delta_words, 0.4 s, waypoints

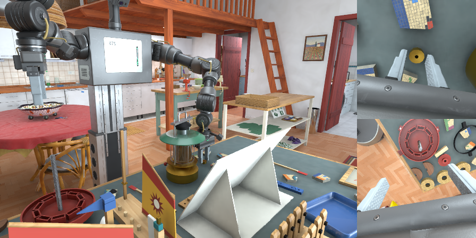R -385 90 617, 0 100 0, 44 0 -90, 110. L 125 466 1038, 1 100 0, -74 1 -67, 35. Base. Camera 490, 0 24 97, 100 0 0

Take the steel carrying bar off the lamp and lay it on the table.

R right 0 tipaway 0 L up 145 near 1 ccw 1 open 3
